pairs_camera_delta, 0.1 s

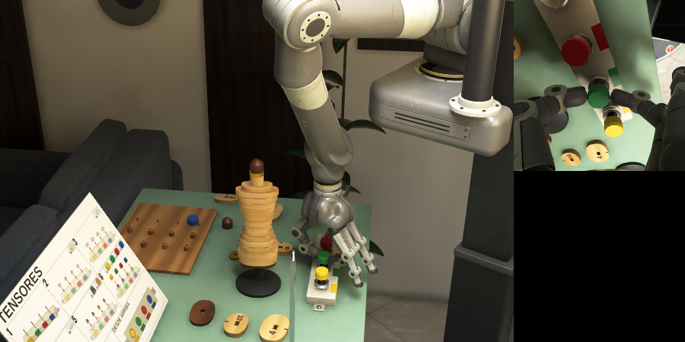R 154 200 1648, 1 89 45, 82 25 -51, 29, tips 0 -28 158, 30 104 173, 0 25 160, -30 99 174. Base. Camera 981, -1 -89 -45

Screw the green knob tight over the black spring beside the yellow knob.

position x=-1 y=+0 z=+0 rotation rx=-0.3 ry=-20.5 rz=-10.5 grip=+1 thumb thumb_x=+0 thumb_y=-1 thumb_z=+0 index index_x=+0 index_y=+2 index_z=-1 middle middle_x=+0 middle_y=+0 middle_z=+0 ring ring_x=+0 ring_y=+3 ring_z=-2 | base forward=+0 left=+0 turn_left=+0.0
